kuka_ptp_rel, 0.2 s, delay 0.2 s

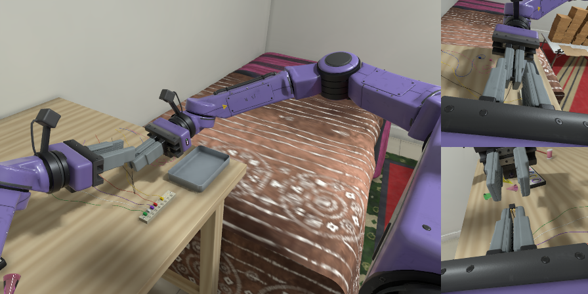R joints 94 25 67 73 28 -52 87, 597 61 103, 0 98 -19, 100 0 0, 7. L joints 83 46 91 77 147 69 -108, 598 86 142, 0 -98 -20, -100 0 0, 26. Torso joints 627. Camera 150 371 486, 50 -67 -54, -78 -62 5

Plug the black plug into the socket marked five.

R: PTP_REL {A1 -1.36, A2 -0.21, A3 1.00, A4 -0.70, A5 0.99, A6 -0.96, A7 -1.10}
R: GRIP(4.6)
L: PTP_REL {A1 -3.18, A2 -0.41, A3 3.94, A4 -0.22, A5 -1.47, A6 0.61, A7 0.21}
